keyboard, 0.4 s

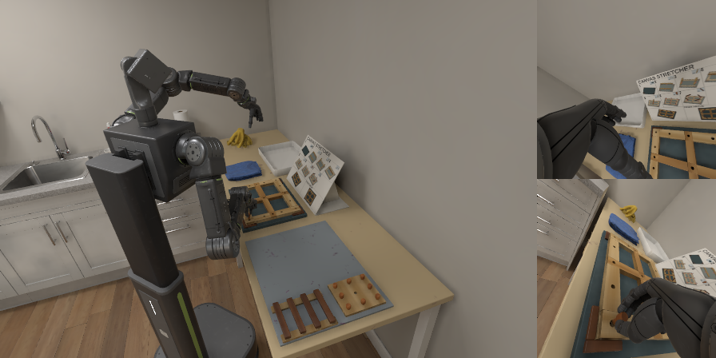R -164 789 1102, 0 100 2, 21 -2 98, 9, tips 13 29 103, 20 49 105, 5 51 104, -9 36 47, -18 35 42. L -95 405 1298, 0 100 0, -51 0 -86, 81, tips 13 10 103, 18 -89 104, 3 -90 105, -11 -90 102, -24 -88 86. Base. Camera 1682, -4 48 88, 100 8 0

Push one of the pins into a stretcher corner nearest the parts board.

R> f7 x9
